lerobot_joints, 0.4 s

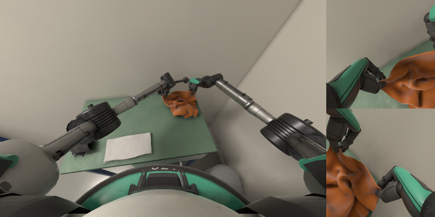R joints 45 33 -52 68 51 -41 2, 622 -192 883, 9 3 -100, 92 38 9, 0, tips 15 33 125, 21 47 124, 5 47 125, -13 47 122, -27 49 110. L joints 53 0 -63 54 11 -69 66, 596 -15 880, -2 0 -100, -97 -23 2, 1, tips 14 -33 125, 21 -49 125, 5 -50 126, -13 -47 121, -28 -49 110. Torso joints 371. Base. Head 0 53. Camera 84 0 1420, 59 0 -81, 0 -100 0
{"right_j1.pos": 45.5, "right_j2.pos": 33.1, "right_j3.pos": -51.8, "right_j4.pos": 67.5, "right_j5.pos": 51.0, "right_j6.pos": -41.1, "right_j7.pos": 2.1, "right_grip.pos": 0, "right_thumb_x.pos": 15.2, "right_thumb_y.pos": 32.5, "right_thumb_z.pos": 124.6, "right_index_x.pos": 21.2, "right_index_y.pos": 46.9, "right_index_z.pos": 124.5, "right_middle_x.pos": 4.8, "right_middle_y.pos": 46.7, "right_middle_z.pos": 125.4, "right_ring_x.pos": -12.9, "right_ring_y.pos": 47.0, "right_ring_z.pos": 122.0, "right_little_x.pos": -27.1, "right_little_y.pos": 49.4, "right_little_z.pos": 109.6, "left_j1.pos": 52.7, "left_j2.pos": 0.1, "left_j3.pos": -62.6, "left_j4.pos": 53.8, "left_j5.pos": 11.5, "left_j6.pos": -68.7, "left_j7.pos": 66.4, "left_grip.pos": 1, "left_thumb_x.pos": 14.2, "left_thumb_y.pos": -33.1, "left_thumb_z.pos": 124.9, "left_index_x.pos": 21.2, "left_index_y.pos": -49.1, "left_index_z.pos": 125.3, "left_middle_x.pos": 4.6, "left_middle_y.pos": -49.8, "left_middle_z.pos": 125.8, "left_ring_x.pos": -12.6, "left_ring_y.pos": -46.8, "left_ring_z.pos": 121.4, "left_little_x.pos": -27.9, "left_little_y.pos": -48.6, "left_little_z.pos": 109.5, "t1.pos": 370.9, "forward.pos": 0.0, "left.pos": 0.0, "turn_left.pos": 0.0, "pan.pos": 0.1, "tilt.pos": 52.7}

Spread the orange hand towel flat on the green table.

{"right_j1.pos": 45.7, "right_j2.pos": 34.5, "right_j3.pos": -50.8, "right_j4.pos": 70.9, "right_j5.pos": 50.3, "right_j6.pos": -42.2, "right_j7.pos": 3.8, "right_grip.pos": 0, "right_thumb_x.pos": 16.1, "right_thumb_y.pos": 49.0, "right_thumb_z.pos": 119.5, "right_index_x.pos": 20.2, "right_index_y.pos": 40.2, "right_index_z.pos": 121.5, "right_middle_x.pos": 4.9, "right_middle_y.pos": 42.7, "right_middle_z.pos": 123.1, "right_ring_x.pos": -12.9, "right_ring_y.pos": 47.0, "right_ring_z.pos": 122.0, "right_little_x.pos": -27.1, "right_little_y.pos": 49.4, "right_little_z.pos": 109.6, "left_j1.pos": 52.9, "left_j2.pos": 2.6, "left_j3.pos": -62.1, "left_j4.pos": 59.4, "left_j5.pos": 11.4, "left_j6.pos": -70.9, "left_j7.pos": 65.6, "left_grip.pos": 0, "left_thumb_x.pos": 16.4, "left_thumb_y.pos": -51.8, "left_thumb_z.pos": 118.9, "left_index_x.pos": 20.5, "left_index_y.pos": -39.4, "left_index_z.pos": 121.4, "left_middle_x.pos": 4.2, "left_middle_y.pos": -45.4, "left_middle_z.pos": 123.3, "left_ring_x.pos": -12.5, "left_ring_y.pos": -47.2, "left_ring_z.pos": 121.7, "left_little_x.pos": -27.8, "left_little_y.pos": -48.5, "left_little_z.pos": 109.5, "t1.pos": 371.0, "forward.pos": 0.0, "left.pos": 0.1, "turn_left.pos": 0.0, "pan.pos": 0.1, "tilt.pos": 52.6}
